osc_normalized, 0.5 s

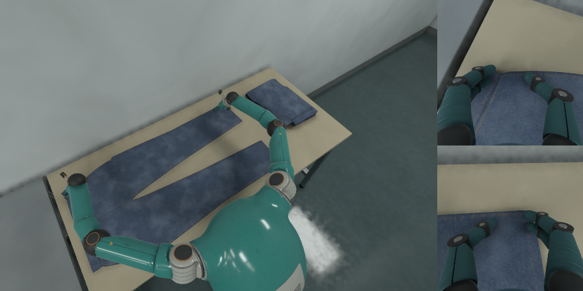R 747 -446 21, 54 -9 -83, -6 -100 7, 50, tips 0 -33 146, 12 32 147, -12 37 147. L 747 474 20, 49 24 -84, 32 -94 -8, 53, tips 0 33 146, 12 -32 147, -12 -42 146. Base. Camera -80 250 1195, 43 -36 -83, -61 -79 3

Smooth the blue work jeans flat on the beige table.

[0.001, 0.039, 0.000, 0.000, 0.000, 0.000, 0.45, 0.000, 0.053, 0.000, 0.000, -0.051, 0.000, 0.000, 0.021, 0.000, 0.018, -0.039, 0.000, 0.000, 0.000, 0.000, 0.36, 0.000, -0.043, 0.000, 0.000, 0.055, 0.000, 0.000, -0.020, -0.009, 0.000, 0.000, 0.000]
